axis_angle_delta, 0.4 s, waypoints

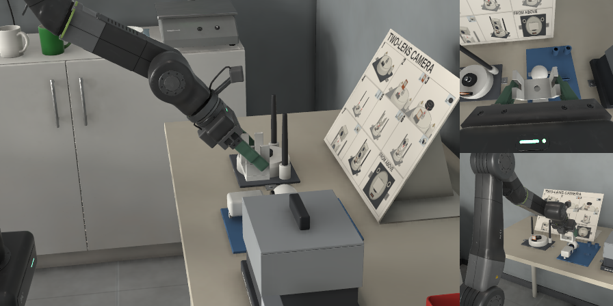R 634 -33 130, 68 4 -73, 6 -100 0, 70. Camera 493 -1344 698, 6 92 -39, 100 -8 -3

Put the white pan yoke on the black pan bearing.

position: 2.9 15.9 -0.9; rotation: 0.72 -0.26 -0.65 0.8; gripper: 6.0
